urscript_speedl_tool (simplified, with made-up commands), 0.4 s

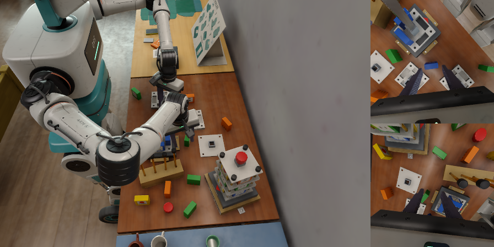R -16 812 538, 7 99 11, -95 10 -30, 57. L -89 843 743, -6 99 -10, -85 -1 52, 65. Base. Camera 931, -1 79 61, 100 1 0

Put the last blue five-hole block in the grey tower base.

right: speedl(in_tool([0.092, -0.203, 0.028, 0.07, 0.39, -0.58]), a=5)
right: rq_move(197)
left: speedl(in_tool([0.008, -0.007, 0.030, -0.01, 0.01, 0.01]), a=5)
left: rq_move(125)
set_base([0.000, 0.000, 0.000])
